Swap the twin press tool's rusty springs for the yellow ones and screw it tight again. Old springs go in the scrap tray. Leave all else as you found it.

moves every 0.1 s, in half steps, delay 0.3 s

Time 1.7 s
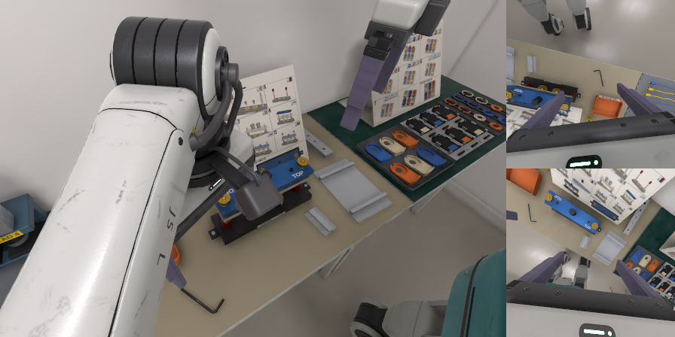C549 R548565338500600500561500580128e619511362 L485589286500600500440500420128e482539213

hold
B502500495
B507500482
B514500465
R501502504 L501502504 B520499450
B524498440
L501500504 B525498435
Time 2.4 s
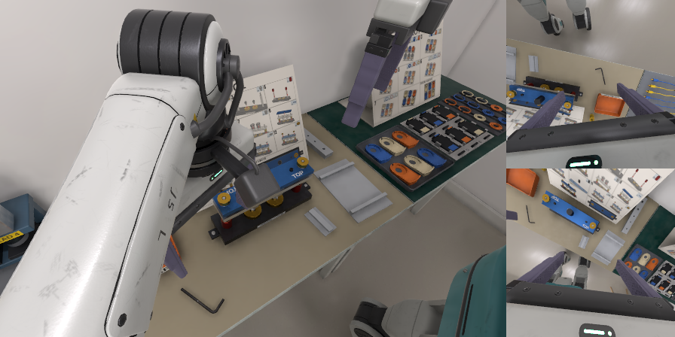C549 R551565342500600500565500576128e622511363 L485589294500600500435500424128e478539221

B525499435
B523499440
B519499451
B513499465
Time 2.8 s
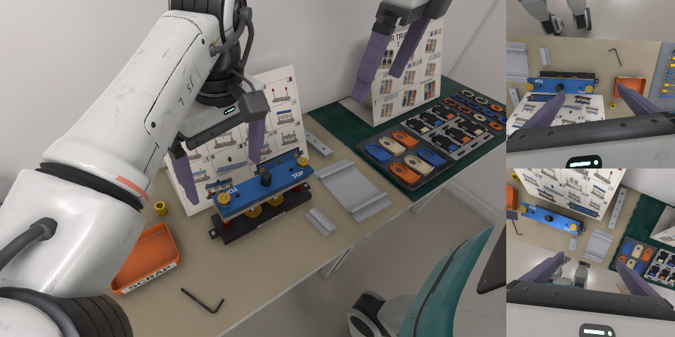C549 R564565359500600500578500562128e637511365 L489589324500600500422500437128e469539254

L501498497 B507500482
L499498496
R498498497 L497500495
hold
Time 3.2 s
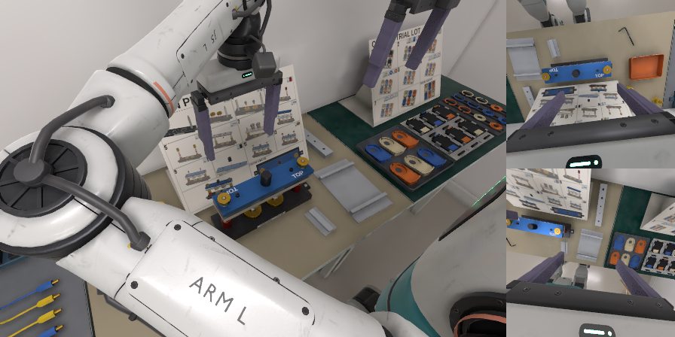C549 R572565367500600500585500553128e646511364 L494589341500600500415500447128e466539273

hold
hold
L500500500
hold
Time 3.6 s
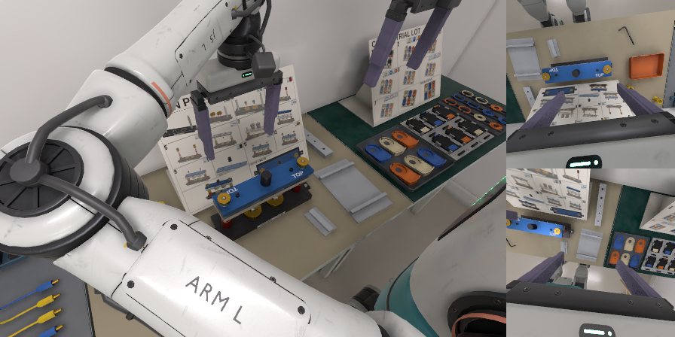C549 R572565366500600500585500553128e646511364 L494589339500600500416500446128e466540272

hold
R485514496500534500486 L492510488500494500474
R469528490500570500466 L484524472500486500460
R458538485500592500500e466480489 L472544456500476500460
R454544483500604500460e461476485 L466558446500470500460
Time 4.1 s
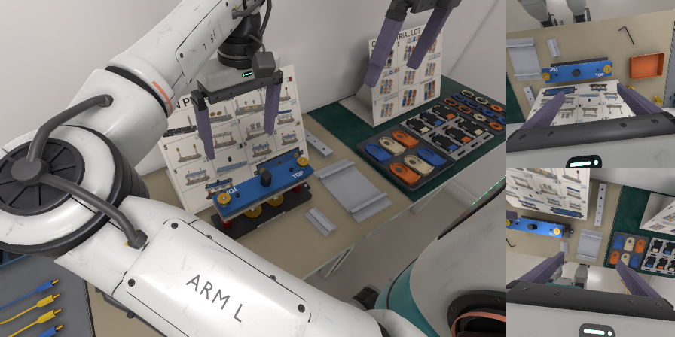C549 R571566366500600500590500544128e645511364 L493590339500600500417500445128e465540271

R454546483500612500460e457478486 L468568447500468500460
R453546484500612500460e454480485 L474570455500468500460
R453546484499612503500e452480482 L483558471499476498460
R453546484499612503460e449482479 L491542487499484498471
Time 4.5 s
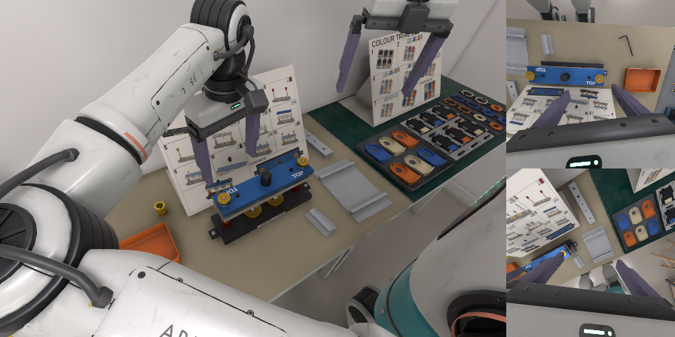C549 R561576362501600500595499470128e636506362 L487602328500600500430500429088e459546259

R454546485501612502460e447484476 L498522497
R455548484501612502471e443484473
R455548484501612502500e441486470
R455548484500612500500e440490468
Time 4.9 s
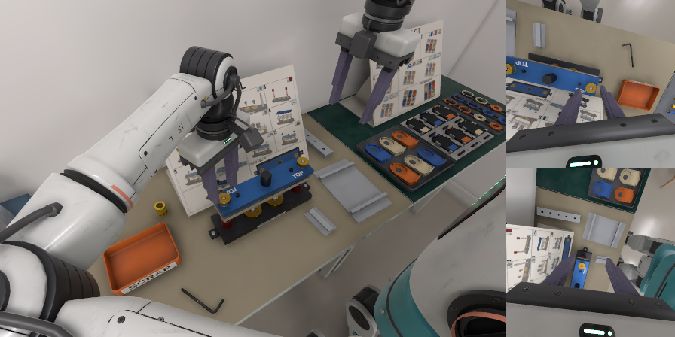C549 R549587359501600500530500405047e624502357 L484612324500600500440500420046e458550254

R458550485498612501500e438494465
R459552487501610502500e440500468
R459552487501610502500e445514484
R464554486501610502500e457530505
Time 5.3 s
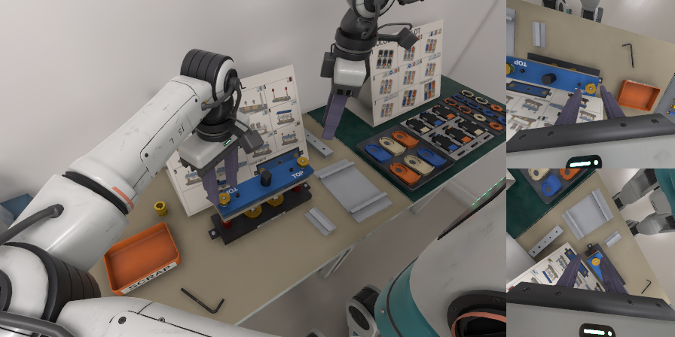C549 R541597356501600499457500410047e609500350 L484611324500600500440500420046e458550254

R473550492501596502500e472536519
R482540495501576502500e483534521
R492522498500544500500e493520514
hold
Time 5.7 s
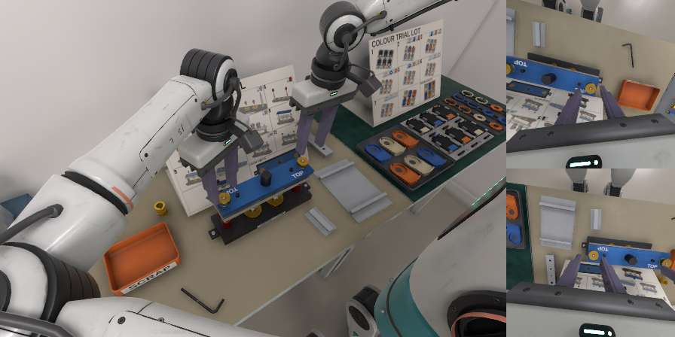C549 R533609353500600500406500467047e600506350 L484611324500600500440500420046e458550254

hold
hold
R502514499e502512511 L500514500
R501528497e501522519 L499528498
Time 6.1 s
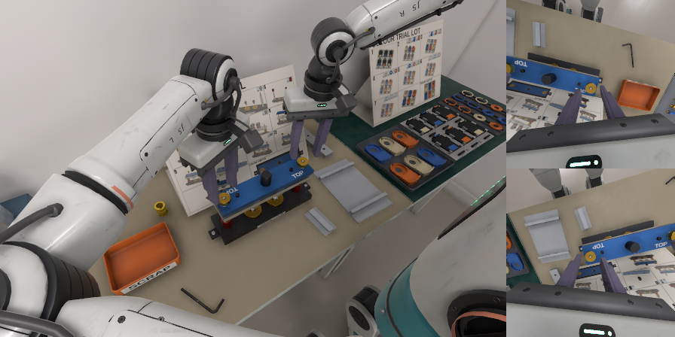C549 R532611353500600500401500486047e598508351 L484611324500600500440500420046e458550254

R502534499e497522517 L499534498
R500530500501500502460 L500530500501500502460
R502518499501500502460 L500518500501500502460
R502506499500500500460 L502506499500500500460
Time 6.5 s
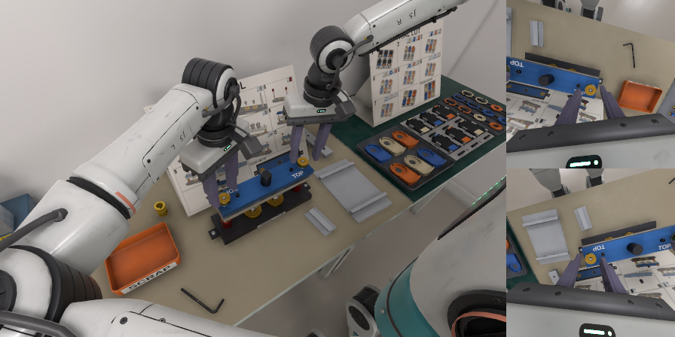C549 R533616353500600500401500486047e598512354 L484616324500600500440500420046e457552254

R500500500500500500462
hold
L500498500500500500473
L498498501500492500500
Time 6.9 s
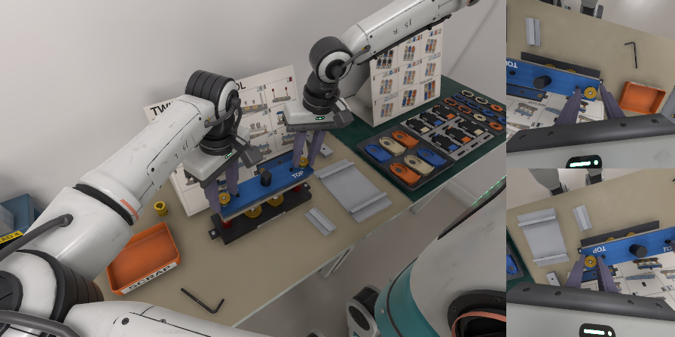C549 R533619352500600500401500486027e598513355 L484619324500600500440500420028e457553254

L498498501500454500500
R501500502500492500500 L498498501500412500500
R501500502500454500500 L500498500500394500500
R501500502500412500500 L500498500500390500500
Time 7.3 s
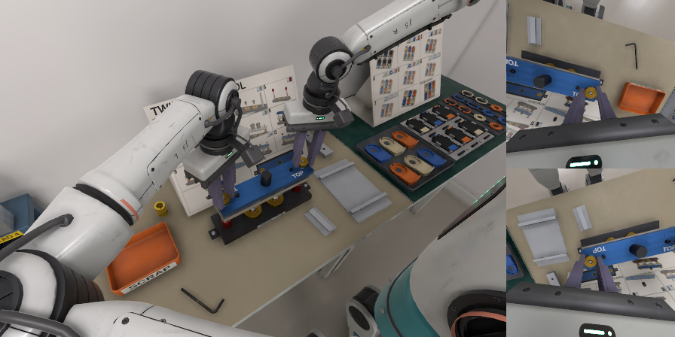C549 R533619352500600500401500486027e598513355 L484619324500600500452500412027e457553254

R501500502500392500500e508516516 L500498500500390500500e500494500
R500500500500390500500e510526522 L500498500500392500500
R500500500500390500500 L500498500500392500500
R500500500500388500500 L500498500500390500500
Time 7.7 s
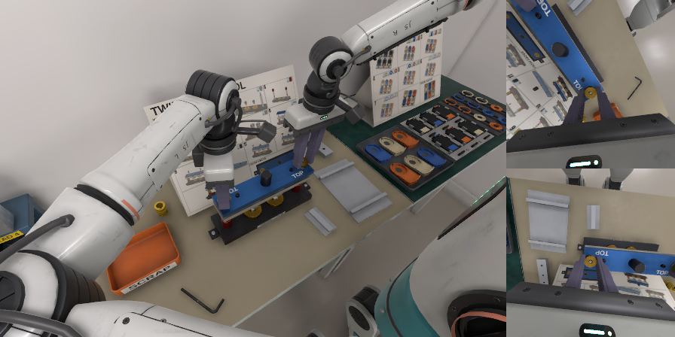C549 R533619352500600500423500436027e599516358 L484619324500600500531500405027e457553254

R500500500500388500500 L500498500500390500500
R499500498500390500500 L500498500500392500500
R499500498500390500500e503520512 L500498500500392500500e500492500
R499500498500388500500 L500498500500390500500
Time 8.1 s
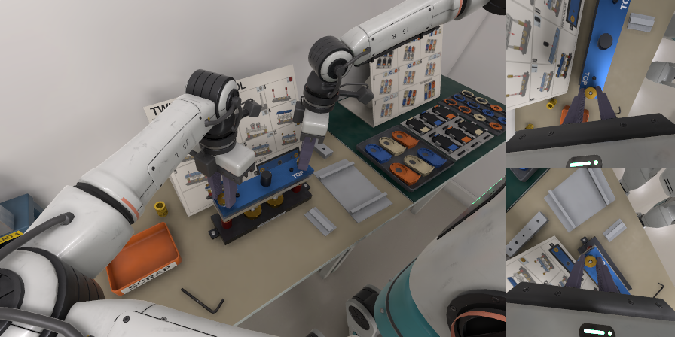C549 R533618353500600500497500400027e602523364 L484619324500600500591500458027e458553254

R499500498500388500500 L500498500500390500500
R501500497500390500500 L500498500500392500500
R501500497500390500500 L500498500500392500500
R501500497500388500500e502514506 L500498500500392500500
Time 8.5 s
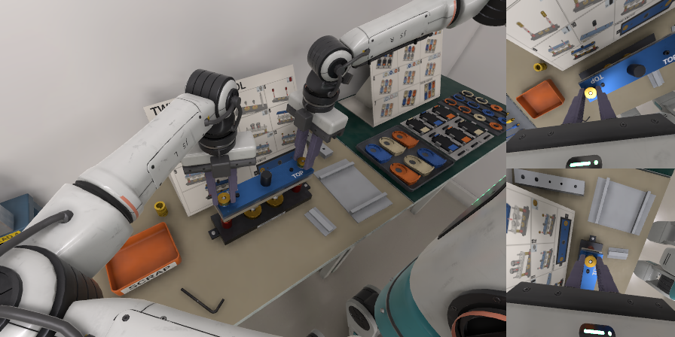C549 R533618353500600500572500431027e603528366 L484619324500600500592500539027e458552254

R501500497500388500500 L500498500500390500500
R502500496500388500500 L500498500500390500500e499492496
R502500496500390500500e502518506 L500498500500392500500
R502500496500390500500 L500498500500392500500
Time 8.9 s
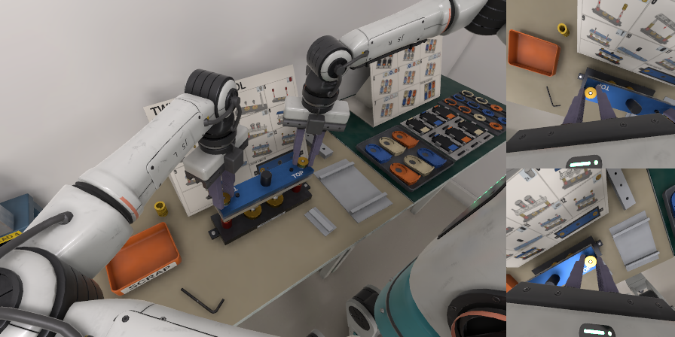C549 R532618353500600500600500508027e604532368 L484618324500600500535500594027e457552254

R502500496500388500500 L500498500500390500500
R503500498500396500512 L500498500500398500512
R503500498499436498500e500500500 L500498500500438500500
R503500498499478498500 L500498500500478500500
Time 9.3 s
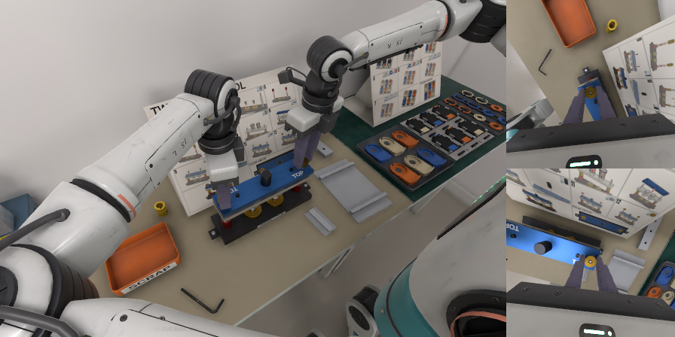C549 R532618353500600500561500579027e604536370 L484618324500600500454500589027e457551254

R503500498500496500500
R502500499500508500500 L502500499500508500500
R500500500500548500500 L500502500500548500500
R500500500500590500500 L500502500500590500500
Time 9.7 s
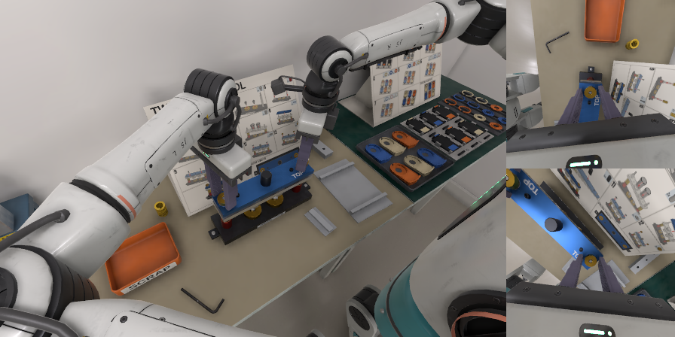C549 R533618352500600500535500594039e604536370 L484618324500600500431500573039e457551254

R502500499500608500500 L500500500500608500500
R500500500500610500500 L500500500500610500500
R500500500500612500500e497480492 L500500500500612500500
R499500498498612501500 L502500499500612500500
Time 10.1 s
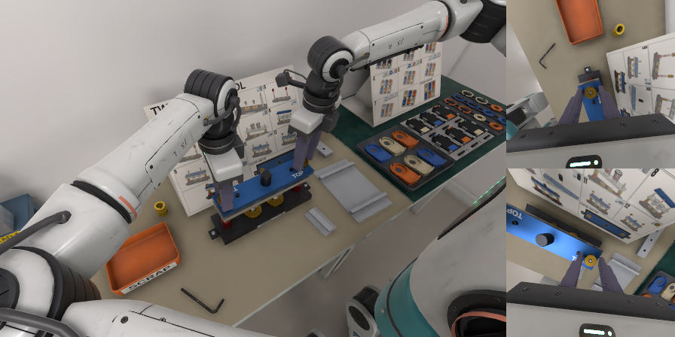C549 R533618352500600500580500560039e604535369 L484618324500600500480500598039e457552254

R500498500500610500500 L502500499500612500500e500498500
R500500500500610500500 L500500500500612500500
R500500500500612500500 L500500500500612500500
R500500500498612501500e497476488 L500500500500610500500
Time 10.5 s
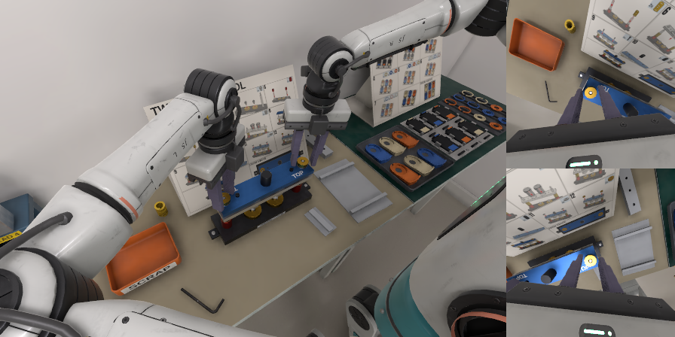C549 R533618352500600500598500481039e603531368 L484618324500600500560500580039e458552254

R500500500498612501500 L500500500500610500500e500496500
R500498500500612500500 L500500500500612500500
R500498500500612500500 L500500500500612500500
R500500500500610500500 L500500500500612500500
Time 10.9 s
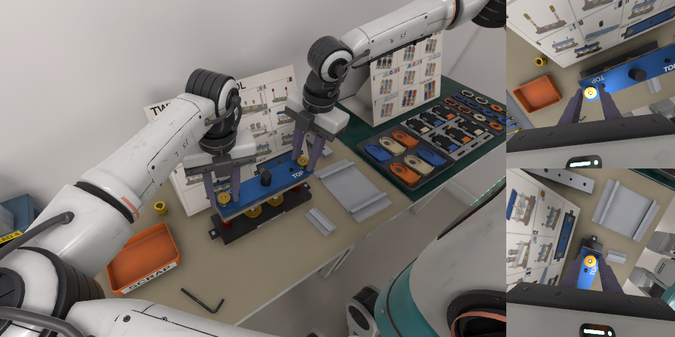C549 R533618352500600500550500414039e603526365 L484618324500600500600500508039e458552254

R499500498500610500500 L500500500500612500500
R500500500500612500500e491472480 L500500500500610500500
R501500502500612500500 L498500501500610500500
R500500500500610500500 L498500501500612500500e501494502
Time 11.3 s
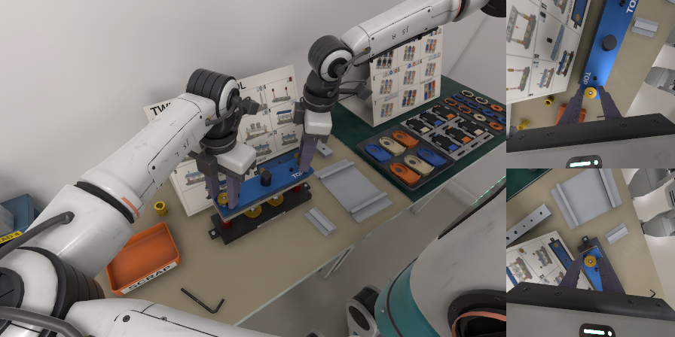C549 R533618352500600500459500409039e601521362 L484618324500600500564500423039e458553254

R500500500500610500500 L500500500500612500500
R500500500500612500500 L500498500500612500500
R500500500500612500500e492482484 L500500500500612500500
R500500500500610500500e495496496 L500502500498610501500
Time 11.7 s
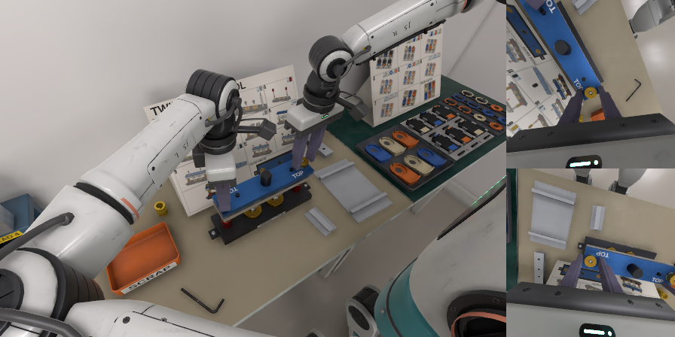C549 R533618352500600500408500460039e599516357 L484618324500600500496500400039e457552254

R500500500500610500500e498500501 L500500500498610501500
R500500500500612500500e498498497 L500500500500612500500
R500500500500612500500 L500500500500612500500
R500500500500604500461 L500500500500604500461
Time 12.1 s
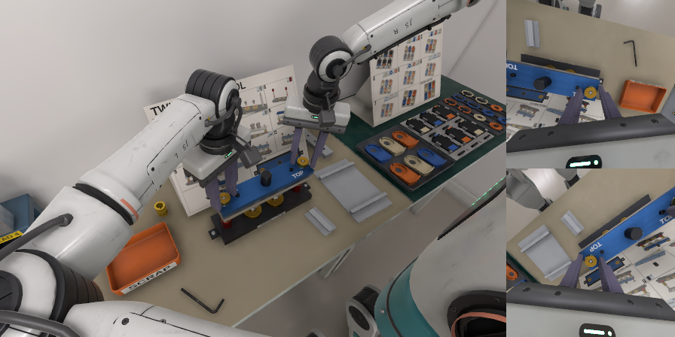C549 R533618353500600500409499542039e598513355 L484618324499600500422500437039e457553254

R500498500500564500500 L500500500500564500500
R500500500500522500500 L500500500500522500500
hold
hold
